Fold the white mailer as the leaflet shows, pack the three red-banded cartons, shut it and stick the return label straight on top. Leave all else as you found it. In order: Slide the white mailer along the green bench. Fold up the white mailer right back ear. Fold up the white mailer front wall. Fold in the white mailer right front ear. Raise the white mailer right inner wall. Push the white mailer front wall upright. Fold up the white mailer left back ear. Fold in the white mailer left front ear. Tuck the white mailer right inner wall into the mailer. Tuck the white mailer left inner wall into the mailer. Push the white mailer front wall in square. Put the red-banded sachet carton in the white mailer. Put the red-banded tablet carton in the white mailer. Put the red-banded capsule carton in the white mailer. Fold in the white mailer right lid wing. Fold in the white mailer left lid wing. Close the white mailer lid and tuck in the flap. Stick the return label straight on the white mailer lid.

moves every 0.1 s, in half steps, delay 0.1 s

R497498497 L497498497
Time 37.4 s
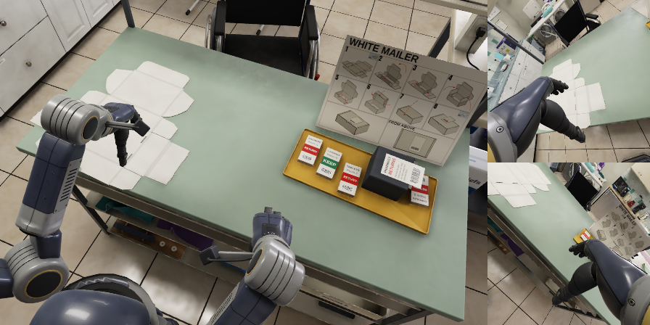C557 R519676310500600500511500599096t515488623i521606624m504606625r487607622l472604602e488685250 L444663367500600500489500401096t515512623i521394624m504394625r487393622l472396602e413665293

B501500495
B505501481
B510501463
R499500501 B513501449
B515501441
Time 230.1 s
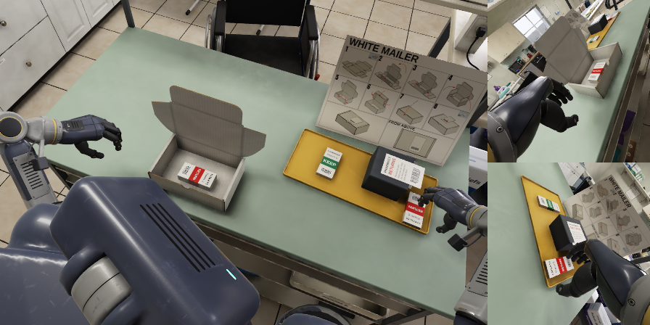C557 R636704342508599513462491592059t515509625i521582625m504584625r488585621l473587609e604673250 L422689378523597512415526454033t515478624i521429625m504429625r487429622l473427609e400707320

R494500503506466489500t500499499i500502500m500501500
R496500501504464487500e507486518
R496500501504464487500
R496502501506466489500
R496502504506466489500
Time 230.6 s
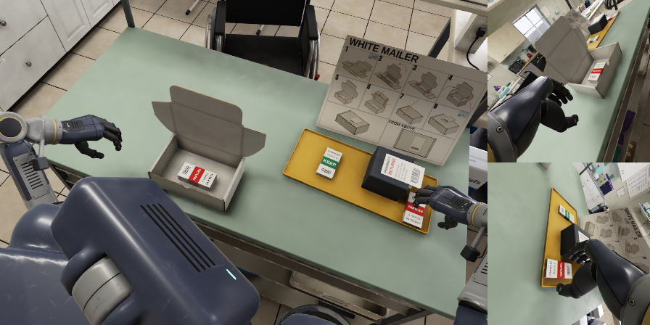C557 R636704343513597522433493573061t515509624i521584625m504585625r488585621l473587609e605671255 L422689378523597512415526454033t515478624i521429625m504429625r487429622l473427609e400707320

R496502504504464487500
R496500504504464487500
R494500503504464490500m500499500
R496502501504468490500
R499500501503480492500
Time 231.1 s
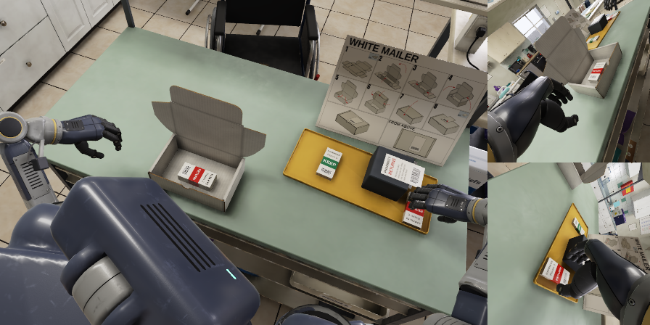C557 R635705345514594531411498546061t515509624i521584625m504585625r488585621l473587609e605668262 L422689378523597512415526454033t515478624i521429625m504429625r487429622l473427609e400707320

hold
R499498499500500500500
hold
R497504497
R494530491500498503500e496510496
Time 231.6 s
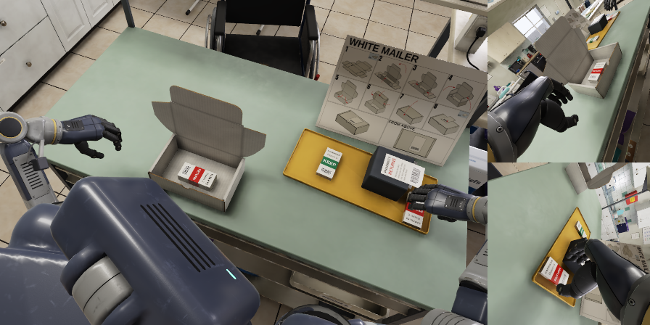C557 R635705345515593533409500541060t515509624i521584625m504584625r488585621l473587609e605668264 L422689378523597512415526454033t515478624i521429625m504429625r487429622l473427609e400707320

R490554487501494504500e493520496
R489554497
R489542511
R491534514
R494530508
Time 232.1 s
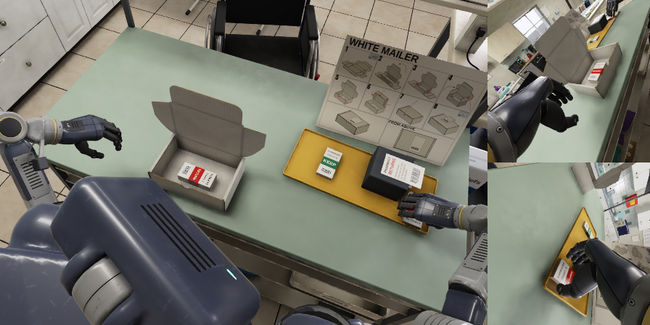C557 R633717346512593534408498539060t515509624i521584625m504584625r488585621l473587609e604672264 L422689378523597512415526454033t515478624i521429625m504429625r487429622l473427609e400707320

R497518503
hold
hold
Rt500505500i500495500m500496500r500496500l500496500
Rt500512500i500488500m500489500r500488500l500489500
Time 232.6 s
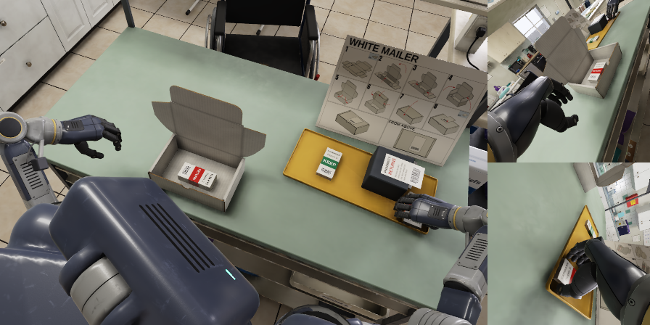C557 R632720347512593534408498539060t515509624i521584625m504584625r488585621l473586609e603674265 L422689378523597512415526454033t515478624i521429625m504429625r487429622l473427609e400707320

Rt500506500i500496500m500499500r500494500l500494500
Rt501512499i500493499m500498499r500495500l500496500
Rt501518497i500491499m500497499
Rt501518497i500489499m500495499l500498500
Rt501518497i500487499m500493499r500497500l500497500
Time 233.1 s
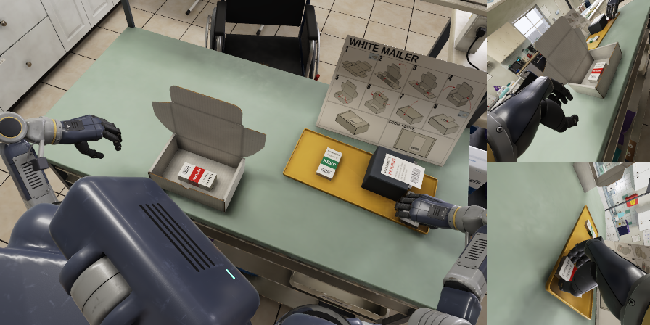C557 R632720347512593534408498539045t515519624i520579625m504579625r488575622l473577610e603674265 L422689378523597512415526454033t515478624i521429625m504429625r487429622l473427609e400707320

Ri500486499
Ri500486498m500493499
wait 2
R500494497
R501484496
R501476487
R502472476
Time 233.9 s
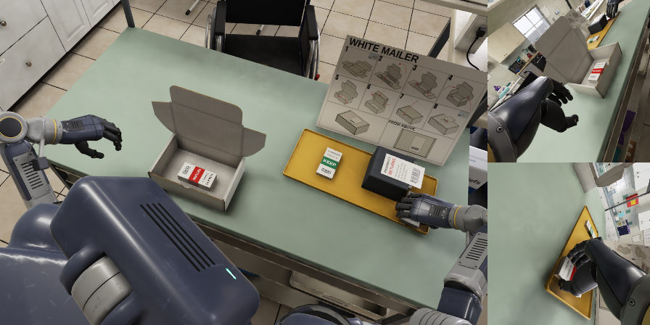C557 R632719347512593534408498539045t515519624i520578625m504578625r488573622l473575610e603673265 L422689378523597512415526454033t515478624i521429625m504429625r487429622l473427609e400707320

R502472470
R502476470
R501484482
R499494493
hold
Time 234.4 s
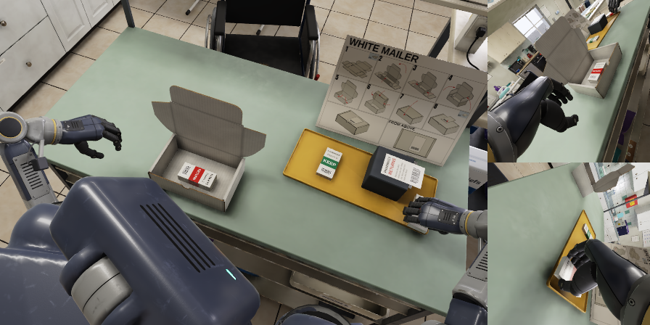C557 R633713340512593534408498539045t515519624i520578625m504578625r488573622l473575610e604673259 L422689378523597512415526454033t515478624i521429625m504429625r487429622l473427609e400707320

hold
R482472467e502498462
R462446439500502500500e497502426
R439444447500508500500
R417456473499514504500
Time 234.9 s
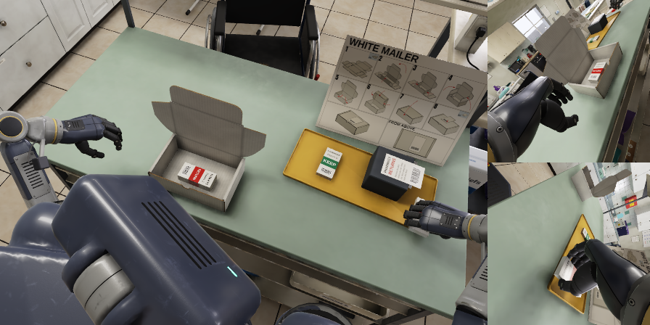C557 R629708334513593534408498539045t515519624i520578625m504578625r488573622l473575610e604673251 L422689378523597512415526454033t515478624i521429625m504429625r487429622l473427609e400707320

R405472498497518506500
R401482517497520506500e483526474
R397486521497522506500e486520483
R398484519499522507500e487518490
R398484519499522507500e492516497
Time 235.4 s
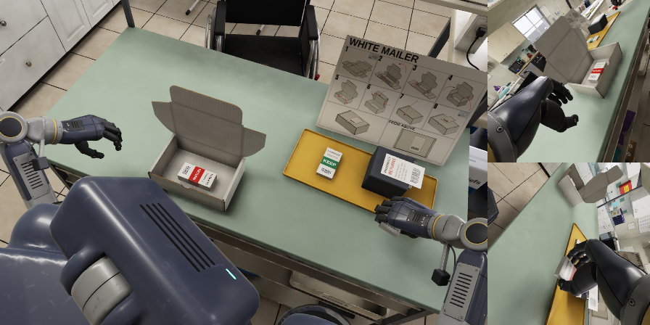C557 R604700333515595529416497555045t515519624i520578625m504578625r488573622l473575610e599680240 L422689378523597512415526454033t515478624i521429625m504429625r487429622l473427609e400707320

R398484519497522506500e496512504
R397486521497522506500e500506514
R398486519499522507500e504502524 L497500500
R398486519499522507500e508498534 L480500506e483492497
R398484519499524507500e513492550 L465498513e468482493
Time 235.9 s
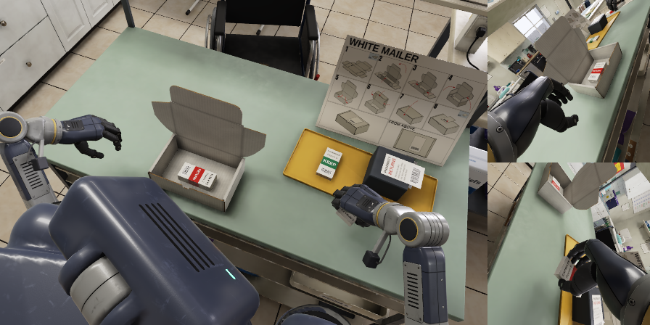C557 R576696339515596523430494571045t515519624i520578625m504578625r488573622l473575610e598682243 L422689378523597512415526454033t515478624i521429625m504429625r487429622l473427609e400707320

R398484519497524506500e514488565 L456498515e463478491
R398486522499522504500e512484581 L456500515e463476491
R399488524499524504500 L456500515e462476490
R399488526499526504500 L460500514e466476491
R401490531499530501500 L475498508e480484494
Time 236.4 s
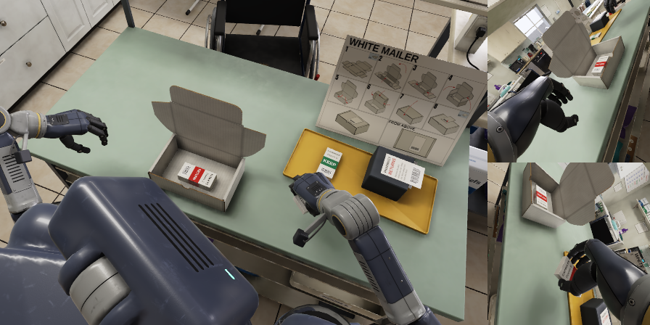C557 R548693345516597517448494585045t515519624i520578625m504578625r488573622l473575610e601678263 L411689382523597512415526454033t515478624i521429625m504429625r487429622l473427609e390701317

R401494534499532499500
R404500539499532496500
R405502543499534493500
R406502542500534492500
R406502542500534492500e384466613
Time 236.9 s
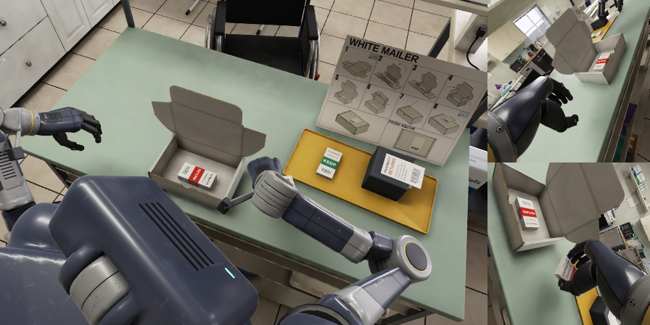C557 R521692355523597509476497597045t515519624i520578625m504578625r488573622l473575610e587669304 L407689384523597512415526454033t515478624i521429625m504429625r487429622l473427609e388699317

R409502542499534490500e378466593
R412502542499534490500e372472573
R412502542499534493500e371476555
R411502543499534493500e367478539
R409502545500532492500e364476525
